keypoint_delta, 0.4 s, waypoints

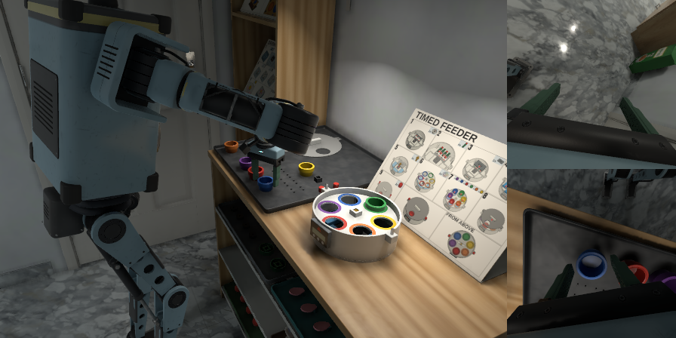R 30 611 1069, 0 100 -1, -80 1 59, 67. L -631 996 1254, -59 76 -27, -76 -41 50, 110. Base. Camera 1454, -1 47 88, 100 1 0

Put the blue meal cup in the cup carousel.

R500502500483501512515500488 L500500500 B500500500
